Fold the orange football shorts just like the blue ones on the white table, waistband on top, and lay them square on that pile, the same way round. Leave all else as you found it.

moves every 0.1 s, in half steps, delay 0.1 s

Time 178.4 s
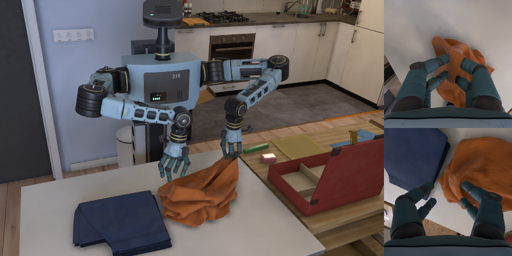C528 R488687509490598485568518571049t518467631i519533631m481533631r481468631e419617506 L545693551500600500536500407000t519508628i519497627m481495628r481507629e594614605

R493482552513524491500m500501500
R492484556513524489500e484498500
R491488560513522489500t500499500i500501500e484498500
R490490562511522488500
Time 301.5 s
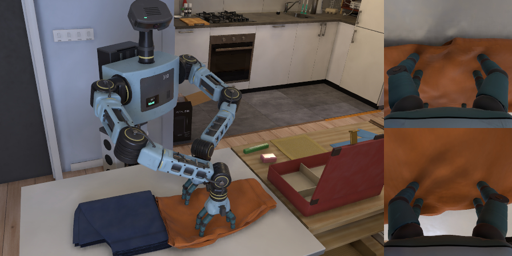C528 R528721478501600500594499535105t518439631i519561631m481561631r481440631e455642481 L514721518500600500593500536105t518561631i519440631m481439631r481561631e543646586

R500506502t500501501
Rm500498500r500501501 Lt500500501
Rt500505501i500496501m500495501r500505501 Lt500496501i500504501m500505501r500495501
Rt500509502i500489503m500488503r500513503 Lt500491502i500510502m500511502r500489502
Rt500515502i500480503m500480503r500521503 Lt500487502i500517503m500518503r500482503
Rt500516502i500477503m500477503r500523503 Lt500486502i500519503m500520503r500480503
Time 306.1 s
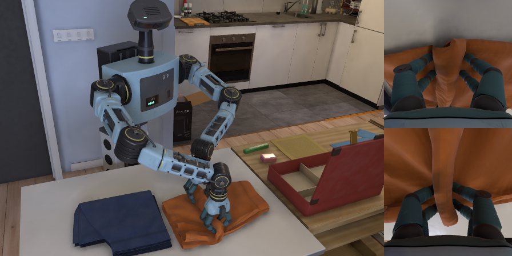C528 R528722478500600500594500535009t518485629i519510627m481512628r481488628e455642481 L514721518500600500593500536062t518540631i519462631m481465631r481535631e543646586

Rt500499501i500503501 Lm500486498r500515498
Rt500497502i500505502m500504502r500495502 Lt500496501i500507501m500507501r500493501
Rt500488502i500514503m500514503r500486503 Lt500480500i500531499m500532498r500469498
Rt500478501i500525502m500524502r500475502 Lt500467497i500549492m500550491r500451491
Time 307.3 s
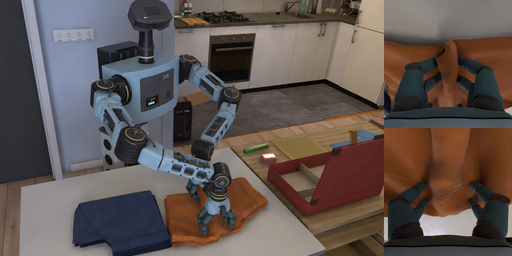C528 R528721478500600500594500535077t518453630i519546630m481548630r481452630e455642481 L514722518500600500593500536009t518516628i519490627m481488628r481511628e543646586

Rt500534492i500451483m500450484r500550484 Lt500523503i500473503m500473503r500528503
Rt500526492i500466486m500465486r500536486 Lt500521501i500475501m500473501r500528501
Rt500513498i500487497m500486496r500514496 Lt501515500i500480500m500477500r500523500
Rt500504502i500499503m500496501r500505501 Lt501510499i500486499m500482499r500518499
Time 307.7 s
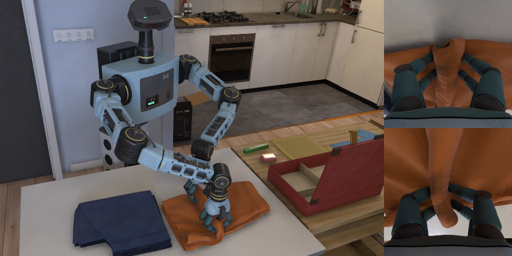C528 R528722478500600500594500535005t518484626i519505623m481510625r481489625e455642481 L514721518500600500593500536055t518537631i519465631m481468631r481532631e543646586

Rt500501502i500502504m500499502r500501502 Li500491499m500487499r500513499
Rt500501502i500503503m500500502r500500502 Lt500501500i500499500m500498500r500502500
Rt500499501i500504502m500502501r500498501 Lt500486500i500522499m500522499r500478499
Rt500490503i500513504m500511503r500488503 Lt500473497i500541493m500542492r500459492
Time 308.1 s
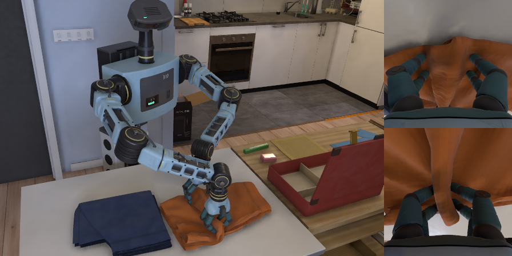C528 R528722478500600500594500535008t518485629i519509627m481512628r481488628e455642481 L514722518500600500593500536077t519546630i519452630m481453630r481546630e543646586

Rt500481502i500524504m500522503r500478503 Lt500464492i500552484m500552483r500448483
Rt500478502i500526503m500524503r500475503 Lt500470491i500541484m500541483r500459483
Rt500479501i500525501m500523501r500477501 Lt500482495i500520492m500520492r500480492
Rt500484500i500522500m500519500r500481500 Lt500493501i500503502m500510499r500490499
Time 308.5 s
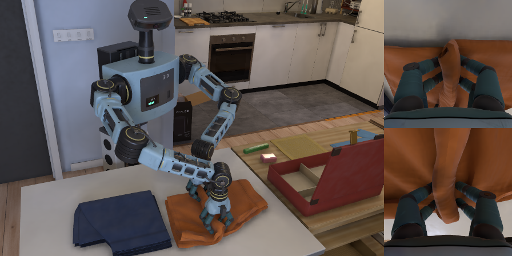C528 R528721478500600500594500535036t518472631i519524631m481526631r481474631e455642481 L514722518500600500593500536005t519515626i519494623m481490625r481510625e543646586

Rt500489499i500518499m500515499r500486499 Lt500498502i500497504m500504501r500496501
Rr500490499 Lt500500502i500496504m500502502r500498502
Rt500504500i500493500m500493500r500507500 Lt500502501i500496502m500500501r500500501
Rt500519499i500472497m500471497r500528497 Lt500509502i500488503m500490503r500509503
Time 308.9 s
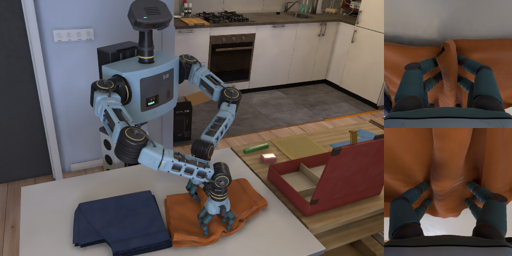C528 R528721478500600500594500535069t518457630i519542630m481544630r481456630e455642481 L514722518500600500593500536009t519515628i519490627m481489628r481511628e543646586

Rt500531495i500455488m500454489r500545489 Lt500518502i500479503m500480503r500520503
Rt500533491i500453481m500452482r500548482 Lt500519502i500477502m500477502r500524502
Rt500523493i500469487m500469487r500532487 Lt500518501i500479501m500477501r500523501
Rt500510498i500490498m500487496r500513496 Lt500513500i500484500m500481500r500520500
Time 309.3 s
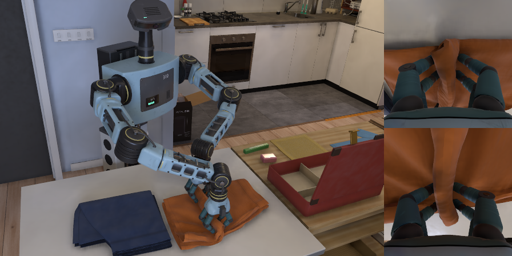C528 R528722478500600500594500535007t518484627i519507623m481510625r481489625e455642481 L514722518500600500593500536038t519528630i519474630m481476630r481523630e543646586

Rt500504502i500499503m500495501r500505501 Lt500510500i500488500m500484500r500516500
Rt500501502i500502503m500499502r500502502 Lr500512500
Ri500502502m500500501r500501501 Lt500498501i500501501m500499501r500501501
Rt500496502i500507503m500505502r500496502 Lt500487500i500519499m500519499r500482499
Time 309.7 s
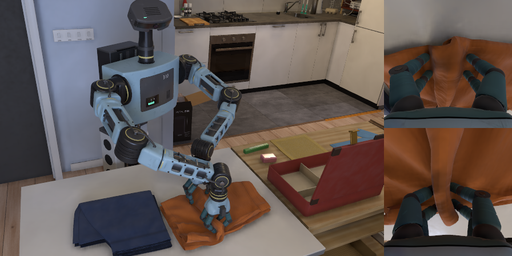C528 R528722478500600500594500535007t518485629i519508626m481511628r481489627e455642481 L514722518500600500593500536067t519541631i519458631m481459630r481541630e543646586

Rt500488502i500517504m500515503r500485503 Lt500475496i500538492m500538492r500462492
Rt500482502i500524504m500521503r500479503 Lt500466490i500549481m500549481r500451481
Rt500482501i500523502m500521502r500478502 Lt500472491i500538483m500539483r500461483
Rt500484501i500521501m500519501r500481501 Lt500484496i500517493m500518493r500482493
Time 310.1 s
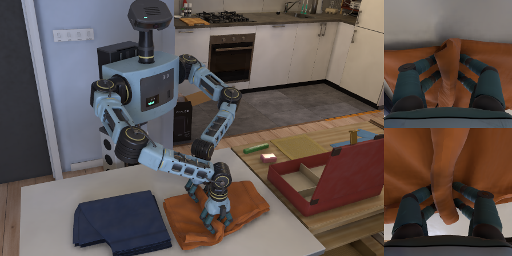C528 R528721478500600500594500535025t518477630i519519630m481520630r481480630e455642481 L514722518500600500593500536015t519519628i519488626m481488626r481512626e543646586

Rt500488501i500517501m500516501r500485501 Lt500494501i500503502m500509499r500491499
Ri500514500m500512500r500489500 Lt500498502i500499503m500504501r500496501
Rt500497500i500504500m500503500r500497500 Lt500500502i500498503m500502501r500497501
Rt500511499i500484498m500483498r500516498 Lt500504501i500494502m500497501r500502501
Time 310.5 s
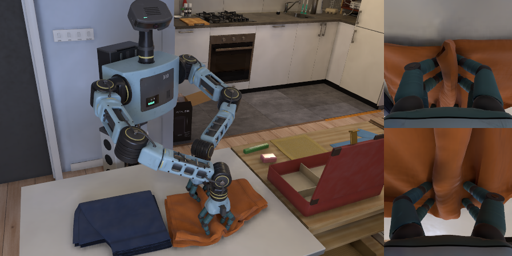C528 R528721478500600500594500535058t518462631i519537631m481538631r481462631e455642481 L514722518500600500593500536006t519513628i519491626m481489627r481511627e543646586

Rt500523496i500466492m500464492r500535492 Lt500512502i500485504m500487503r500513503
Rt500533490i500453481m500452481r500548481 Lt500517502i500480503m500480503r500520503
Rt500527491i500463483m500462483r500539483 Lt500517502i500480503m500480503r500520503
Rt500515496i500482493m500481493r500519493 Lt500514501i500483501m500481501r500519501
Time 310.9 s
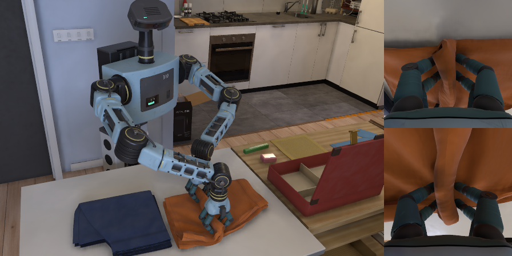C528 R528722478500600500594500535013t518482627i519511625m481512626r481488626e455642481 L514722518500600500593500536026t519522630i519480630m481481630r481519630e543646586

Rt500505501i500495501m500491499r500509499 Lt500510501i500487501m500485501r500515501
Rt500501502i500500503m500497501r500503501 Lt500507500i500491500m500488500r500513500
Rt500500502i500501503m500499501r500502501 Lm500491500
Rt500499501i500503502m500500501r500500501 Lt500496499i500507499m500506499r500494499
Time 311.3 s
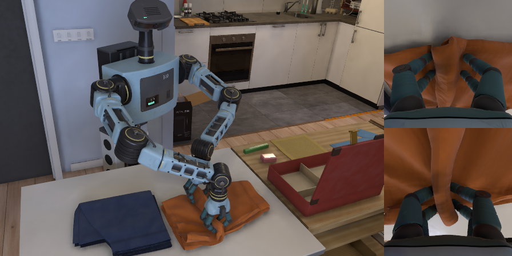C528 R528722478500600500594500535006t518486628i519508626m481511627r481489627e455642481 L514721518500600500593500536056t519535631i519463631m481465631r481535631e543646586

Rt500493502i500510503m500507502r500493502 Lt500482497i500528494m500527494r500472494
Rt500486502i500518503m500516503r500484503 Lt500470492i500544485m500543485r500457485
Rt500485502i500520503m500518503r500482503 Lt500469489i500544479m500544479r500456479
Rt500485502i500519502m500518502r500482502 Lt500479493i500527488m500527488r500473488
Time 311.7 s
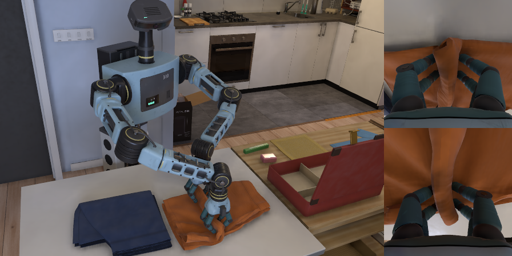C528 R528722478500600500594500535017t518482629i519515629m481515629r481485629e455642481 L514722518500600500593500536022t519521628i519483628m481484627r481516627e543646586

Rt500488501i500516501m500516501r500485501 Lt500491499i500509498m500514496r500485496
Rt500491501i500513501m500513501r500488501 Lt500497502i500500503m500506500r500494500
Rt500493501i500510501m500510501r500491501 Lt500499502i500498503m500503501r500496501
Rt500503500i500495500m500495500r500505500 Lt500501501i500498502m500502500r500498500
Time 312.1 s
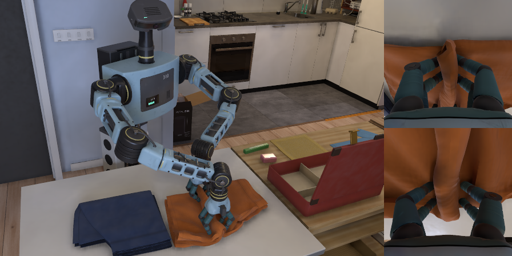C528 R528721478500600500594500535047t518468631i519531630m481532630r481468631e455642481 L514722518500600500593500536005t519513627i519491626m481489627r481511627e543646586

Rt500516497i500477495m500476495r500524495 Lt500506502i500492503m500495502r500506502
Rt500527492i500461486m500459486r500540486 Lt500513502i500485503m500486503r500514503
Rt500530489i500458480m500456479r500543479 Lt500514502i500483503m500484503r500517503
Rt500519493i500474488m500473487r500527487 Lt500514502i500484502m500483502r500517502
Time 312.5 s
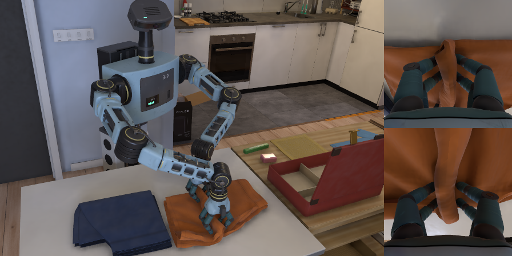C528 R528722478500600500594500535019t518480628i519516627m481516628r481483628e455642481 L514722518500600500593500536016t519517629i519485629m481485629r481515629e543646586

Rt500509498i500489497m500486495r500514495 Lt500511502i500487502m500485502r500515502
Rt500503501i500497501m500494499r500506499 Lt500508501i500490501m500488501r500512501
Rt500501502i500500502m500498501r500503501 Lm500490501r500510501
Rt500500502i500502502m500499501r500501501 Lt500497500i500506499m500505500r500495500
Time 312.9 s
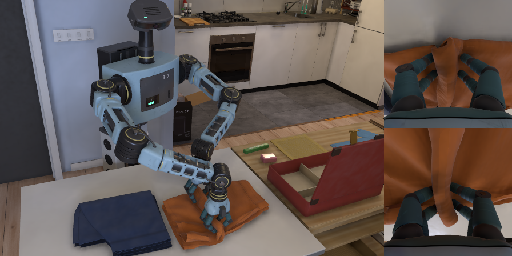C528 R528722478500600500594500535005t518487627i519508626m481510627r481489627e455642481 L514721518500600500593500536045t519530631i519469631m481471631r481529631e543646586

Rt500495502i500508503m500505502r500495502 Lt500485497i500523494m500522495r500478495
Rt500489502i500514503m500513503r500487503 Lt500474491i500539485m500538485r500462485
Rt500487502i500516503m500515503r500485503 Lt500471488i500542479m500541479r500458479
Rt500487502i500516503m500515503r500485503 Lt500481493i500526488m500525488r500474488
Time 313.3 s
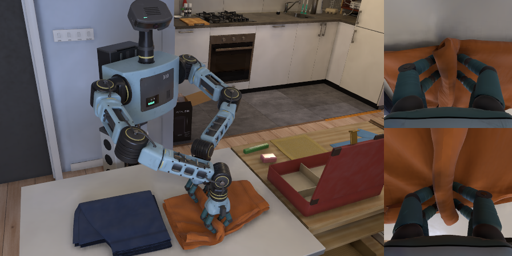C528 R528722478500600500594500535013t518484629i519514629m481514629r481486629e455642481 L514722518500600500593500536018t519519628i519485628m481486627r481514628e543646586

Rt500489502i500514502m500513502r500487502 Lt500492499i500510497m500514495r500486495
Rt500492502i500511502m500511502r500489502 Lt500497501i500503501m500507499r500493499
Rt500494501i500509501m500509501r500491501 Lt500499502i500500502m500504500r500496500
Rt500502500i500496500m500496500r500504500 Lt500500501i500499501m500502500r500498500
